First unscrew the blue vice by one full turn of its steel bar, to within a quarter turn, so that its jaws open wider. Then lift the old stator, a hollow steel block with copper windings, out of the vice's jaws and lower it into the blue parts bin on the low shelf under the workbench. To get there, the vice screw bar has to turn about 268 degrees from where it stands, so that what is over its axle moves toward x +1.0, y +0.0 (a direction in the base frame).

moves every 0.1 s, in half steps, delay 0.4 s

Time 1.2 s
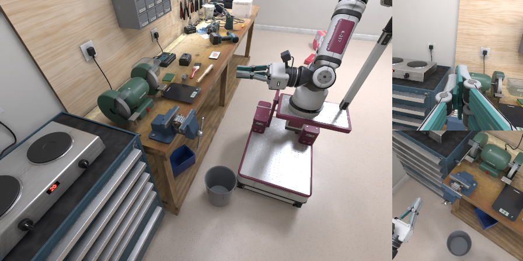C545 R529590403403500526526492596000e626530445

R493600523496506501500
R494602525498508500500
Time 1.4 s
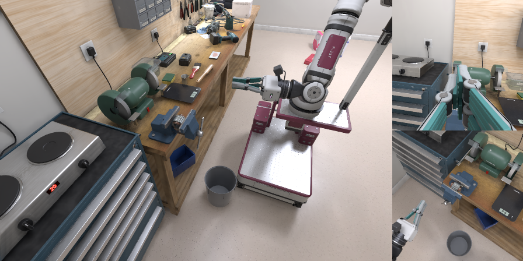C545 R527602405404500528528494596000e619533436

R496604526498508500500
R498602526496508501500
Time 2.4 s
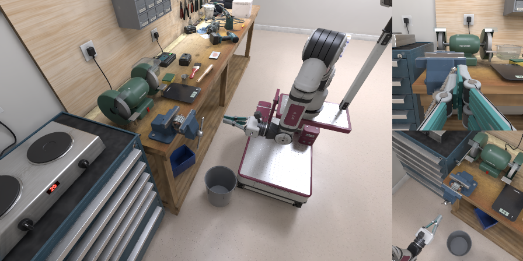C545 R525654416408499539539500592000e589566398

hold
hold
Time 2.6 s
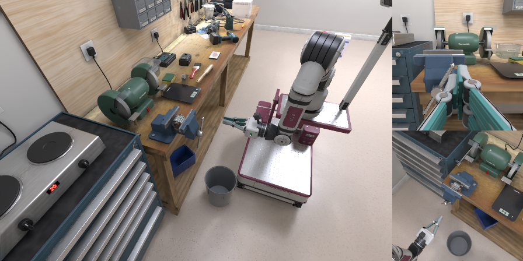C545 R524655416408500540540500592000e588568397

R501494502
hold
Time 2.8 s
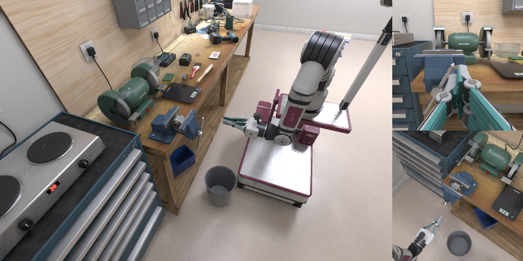C545 R525655416408500540540500592000e588568397

hold
R497500503
R479518512
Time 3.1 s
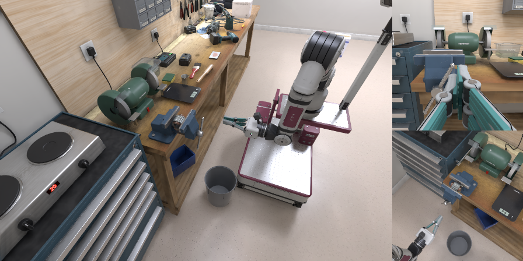C545 R525655416408500540540500592000e588567397

R458538521
R447546527500498500500
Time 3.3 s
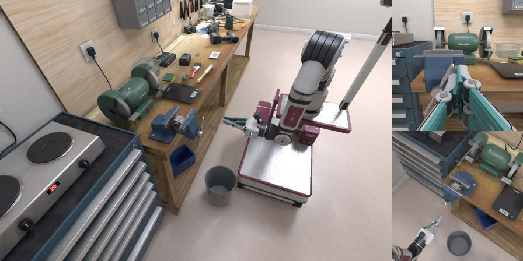C545 R525655416408500540540500592000e589567397

R442542528
R438530529
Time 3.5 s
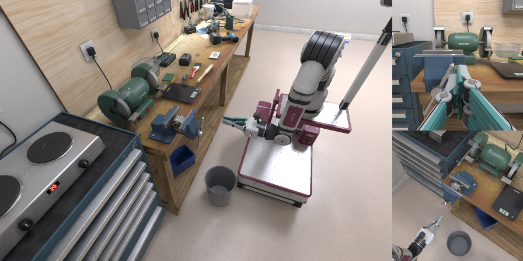C545 R524656417408500540540500592000e588567397

R438520529e459524519
R445510526
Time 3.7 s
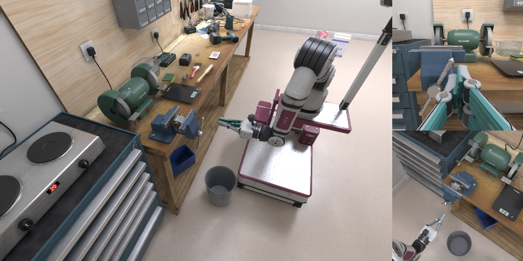C545 R518661419408500540540500592000e584572396

R457498519500498500500
R473480500
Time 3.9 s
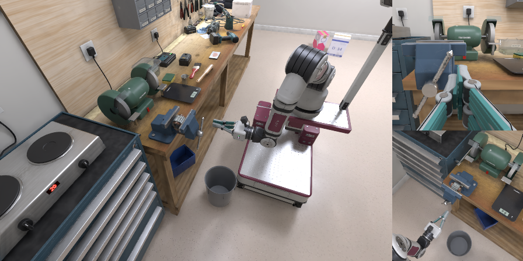C545 R512666422408500540540500592000e579577396

R486464482
R488458464
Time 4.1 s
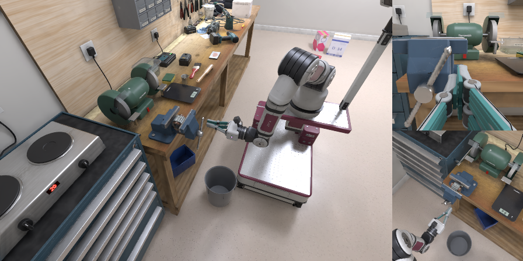C545 R505668425408500540540500592000e575580398

R483460449
R478474437
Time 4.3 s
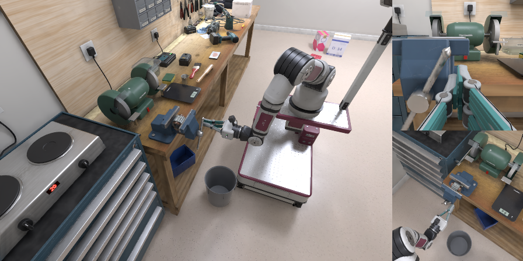C545 R500667427408499539539500592000e572581400

R476492433
R476512433e496528481
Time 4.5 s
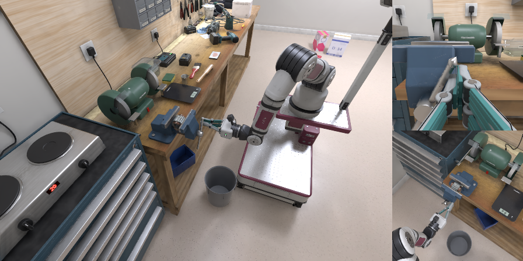C545 R499664424408500539539500592000e574578401

R481530440
R486548454
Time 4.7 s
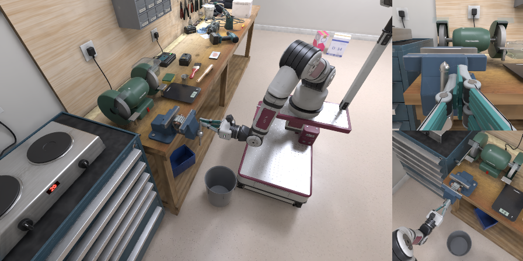C545 R496660419408500539539500592000e576576401

R490562463
R498568483
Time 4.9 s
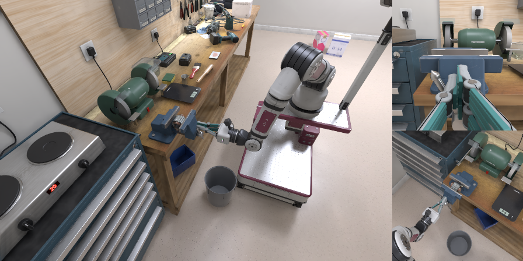C545 R494661412408500540540500592000e577577399

R506572501499498498500
R513568522e479554493
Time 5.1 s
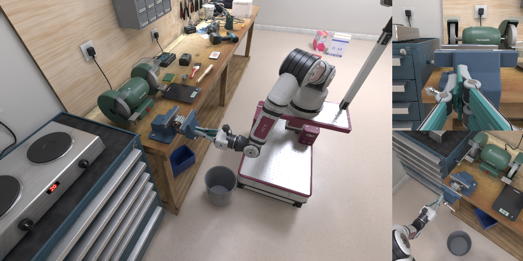C545 R492664407408499540540500592000e576581397

R520558537e479540501
R525542553
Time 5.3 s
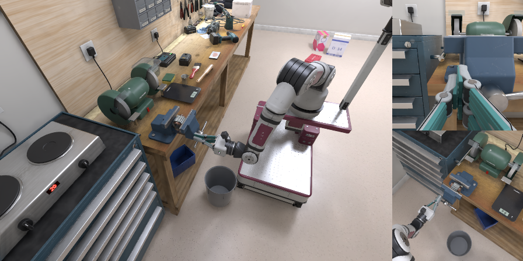C545 R490671404408499540540500592000e574587394

R527526562
R527508568
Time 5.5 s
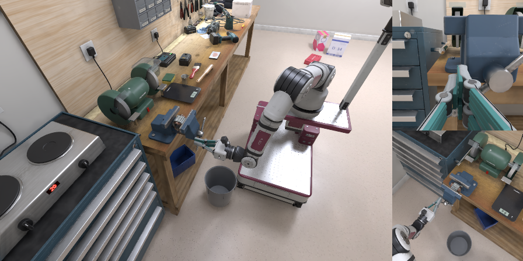C545 R491678404408499539539500592000e573593392

R530492573
R531470577
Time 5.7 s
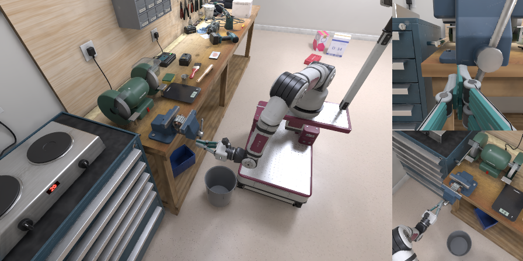C545 R493684408408500539539500592000e571598392

R525450567e496454526
R518438539
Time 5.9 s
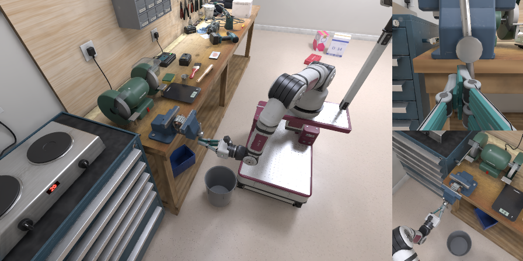C545 R495686413407499537537500593000e570600392

R510432521
R503434505
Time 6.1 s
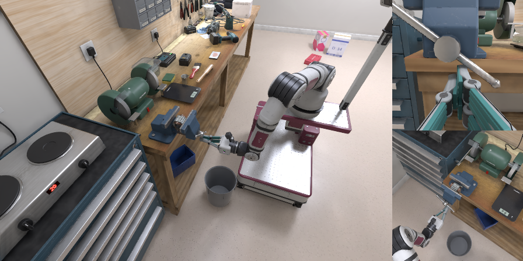C545 R499685420407500538538499593000e569598393

R499446496
R499468494
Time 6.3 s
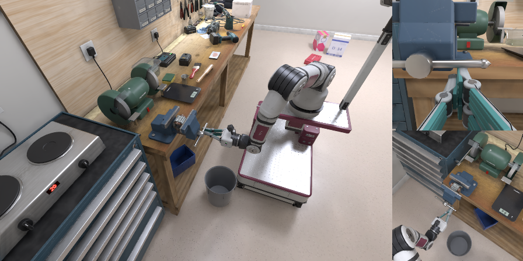C545 R501680426408501538538499592000e569593396

hold
hold
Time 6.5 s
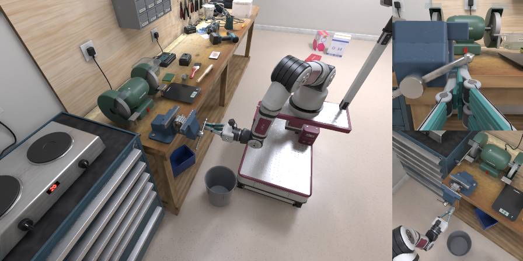C545 R502672428408501539539500592000e571587398

hold
hold
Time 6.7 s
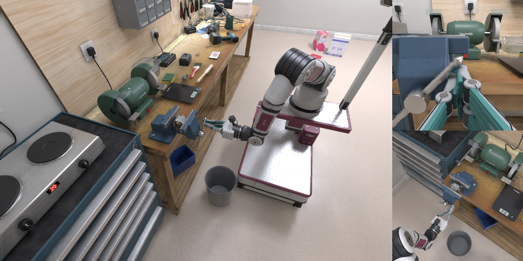C545 R501668427408500539539500592000e573581399

R518496494493500486500
R532492487488500471500
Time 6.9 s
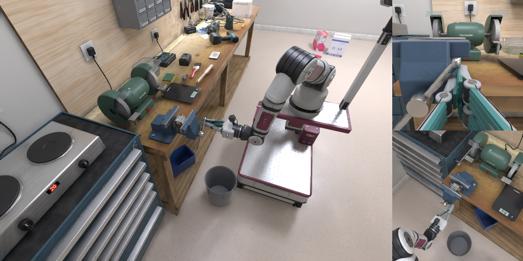C545 R501667427408500539539500592000e574580399

R539480482486500464500
R536470476486500464540
R524452475486500464540
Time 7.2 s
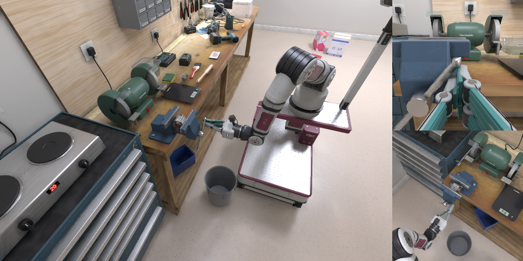C545 R501667426408500539539500592000e574580399

R509440478486500464540
R491432484486500464540
